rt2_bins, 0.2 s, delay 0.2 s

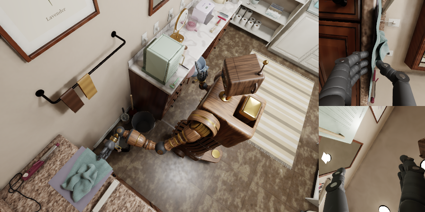R 314 -254 1057, 43 9 90, -75 58 31, 126, tips 0 -75 145, 23 74 147, 0 74 147, -23 74 147. L 528 764 863, -6 99 -11, -1 11 99, 17, tips 0 19 145, 23 -16 147, 0 -16 146, -23 -16 147. Camera 197 712 2105, 16 -40 -90, -82 -56 10

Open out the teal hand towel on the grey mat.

0 128 128 128 128 128 128 0 128 128 128 128 128 128 128 128 128 128 128 128 117 123 131 128 128 123 236 128 122 126 128 132 127 128 131 127 128 132 127
